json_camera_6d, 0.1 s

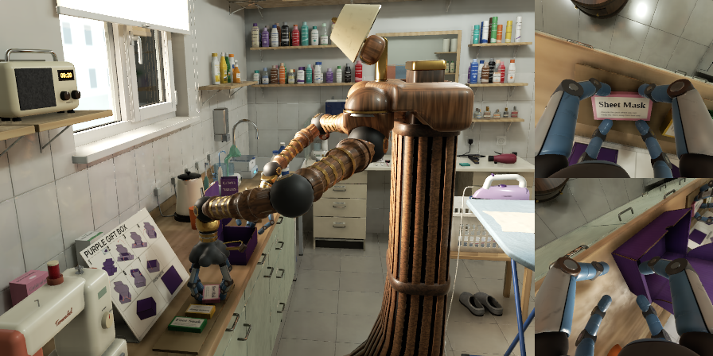R -74 211 2066, -35 87 -35, -90 -41 -13, 78, tips 0 -49 179, 49 0 178, 0 49 179, -49 0 179. L -184 372 1564, 3 97 24, 78 13 -62, 77, tips 0 49 178, 47 3 178, -3 -48 178, -49 -3 178. Base. Camera 1631, -3 -97 -23
{"right": {"position": [-0.074, 0.211, 2.066], "rotation": [0.261, -0.271, -0.927, -0.901, -0.412, -0.133], "gripper": 0.078, "thumb": [0.000, -0.049, 0.179], "index": [0.049, 0.000, 0.178], "middle": [0.000, 0.049, 0.179], "ring": [-0.049, 0.000, 0.179]}, "left": {"position": [-0.184, 0.372, 1.564], "rotation": [0.630, -0.200, 0.750, 0.776, 0.129, -0.617], "gripper": 0.077, "thumb": [0.000, 0.049, 0.178], "index": [0.047, 0.003, 0.178], "middle": [-0.003, -0.048, 0.178], "ring": [-0.049, -0.003, 0.178]}, "base": [0.000, 0.000, 0.000]}

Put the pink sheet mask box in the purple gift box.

{"right": {"position": [-0.074, 0.216, 2.069], "rotation": [0.262, -0.250, -0.932, -0.901, -0.409, -0.144], "gripper": 0.078, "thumb": [0.000, -0.049, 0.179], "index": [0.041, -0.009, 0.177], "middle": [0.000, 0.049, 0.179], "ring": [-0.049, 0.000, 0.179]}, "left": {"position": [-0.185, 0.363, 1.561], "rotation": [0.630, -0.200, 0.750, 0.776, 0.129, -0.617], "gripper": 0.062, "thumb": [0.000, 0.037, 0.175], "index": [0.035, -0.005, 0.174], "middle": [0.003, -0.033, 0.173], "ring": [-0.034, 0.006, 0.173]}, "base": [0.000, 0.000, 0.000]}
